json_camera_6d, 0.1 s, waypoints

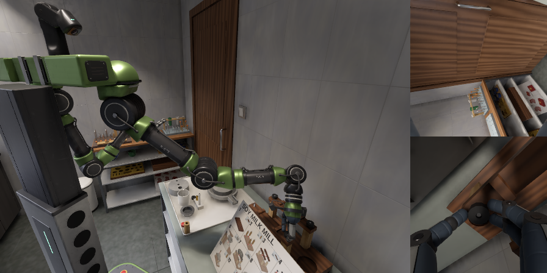R 327 383 757, 1 93 36, 23 -36 91, 27, tips 0 -23 144, 12 20 146, -12 21 146. L -299 -13 1341, 67 6 74, -25 96 15, 126, tips 0 103 127, 12 -102 129, -12 -102 129. Base. Camera 805, -1 -93 -36
{"right": {"position": [0.327, 0.383, 0.757], "rotation": [-0.973, -0.078, 0.216, 0.229, -0.355, 0.906], "gripper": 0.027, "thumb": [0.000, -0.023, 0.144], "index": [0.012, 0.020, 0.146], "middle": [-0.012, 0.021, 0.146]}, "left": {"position": [-0.299, -0.013, 1.341], "rotation": [0.702, 0.284, -0.654, -0.250, 0.957, 0.147], "gripper": 0.126, "thumb": [0.000, 0.103, 0.127], "index": [0.012, -0.102, 0.129], "middle": [-0.012, -0.102, 0.129]}, "base": [0.000, 0.000, 0.000]}

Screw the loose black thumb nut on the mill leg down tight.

{"right": {"position": [0.327, 0.384, 0.756], "rotation": [-0.866, 0.187, -0.464, -0.500, -0.307, 0.810], "gripper": 0.030, "thumb": [0.000, -0.024, 0.144], "index": [0.012, 0.023, 0.146], "middle": [-0.012, 0.023, 0.146]}, "left": {"position": [-0.299, -0.014, 1.341], "rotation": [0.702, 0.283, -0.654, -0.249, 0.957, 0.147], "gripper": 0.126, "thumb": [0.000, 0.103, 0.127], "index": [0.012, -0.102, 0.129], "middle": [-0.012, -0.102, 0.129]}, "base": [0.000, 0.001, 0.000]}
